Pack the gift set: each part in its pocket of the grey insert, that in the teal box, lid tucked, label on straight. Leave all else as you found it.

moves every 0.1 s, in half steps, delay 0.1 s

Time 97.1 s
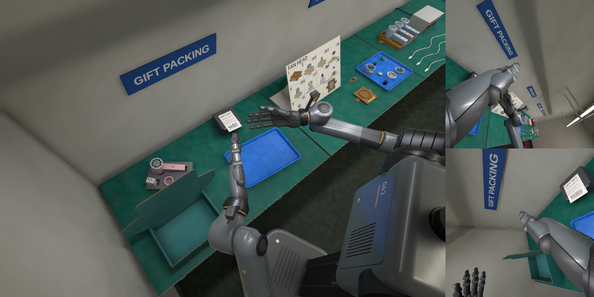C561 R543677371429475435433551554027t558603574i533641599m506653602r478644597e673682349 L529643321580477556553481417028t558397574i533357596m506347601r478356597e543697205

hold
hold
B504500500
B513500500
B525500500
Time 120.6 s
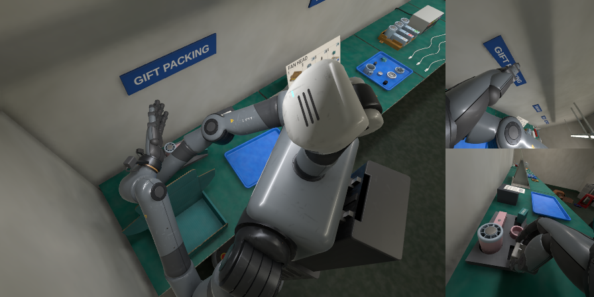C561 R445757371487591539595499532039t517518624i526574625m506574625r487540567e500667358 L471643350579477556553481417028t558397574i533357596m506347601r478356597e487698236

Rt500501500i500499500m500499500
Rt501510498i500496499m500497499r500500499
Rt501519495i499492497m500493497r500500497
Rt502525493i499488497m500490496
Rt502523494m500489496r500500497
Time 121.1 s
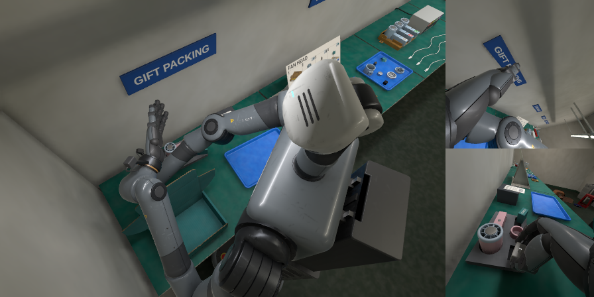C561 R445757371487591539595499532033t517522623i526571624m506571624r487540565e500667358 L471643350579477556553481417028t558397574i533357596m506347601r478356597e487698236

Rt502523494i499487497m500488496r500500497
Rr500500497
Rr500500497
hold
Rt503524494r500501497
R500494503497498500500e500498524
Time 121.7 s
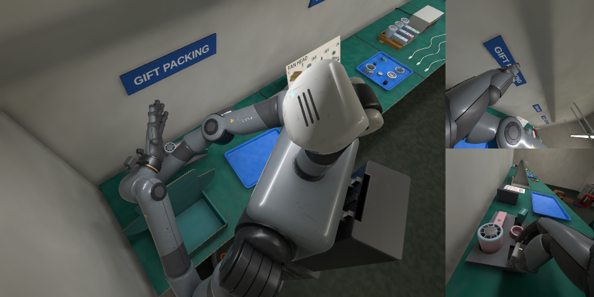C561 R445757371487591539595499532032t516522623i526571625m506571624r487540560e500667358 L471643350579477556553481417028t558397574i533357596m506347601r478356597e487698236

R501486504496496501500e499490547
R502488509493496501500r500501498e499484550
R502494509493494501500
R504498507493492501500
R503498506492492500500
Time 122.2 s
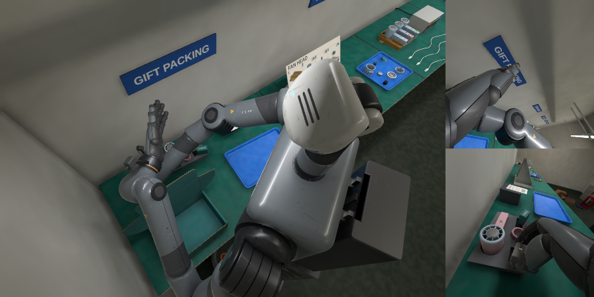C561 R445755372485593534593502536032t516522623i526571625m506571624r487542557e500665367 L471643350579477556553481417028t558397574i533357596m506347601r478356597e488698236

R503498506490492501500
R503498506491492502500
R502498509493494501500
R502498509492494500500
R502498509490492501500
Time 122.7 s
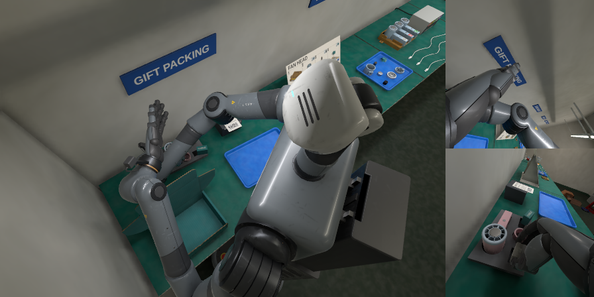C561 R446755373482595526591505542032t516522623i526571625m506571624r487542556e501662376 L471643350579477556553481417028t558397574i533357596m506347601r478356597e487698236

R501498507491492502500
R501498507493492501500
R501498507493492501500
R503498506493494501500
R503498506493494501500
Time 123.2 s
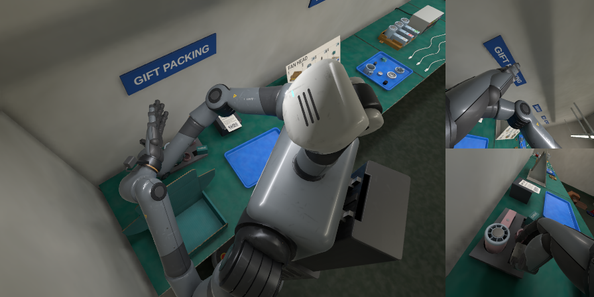C561 R446755375480596517587510548032t516522623i526571625m506571624r487542556e503660383 L471643350579477556553481417028t558397574i533357596m506347601r478356597e487698236

hold
hold
R501500501
Rt504524494r500501500
hold
R500504500499500501500
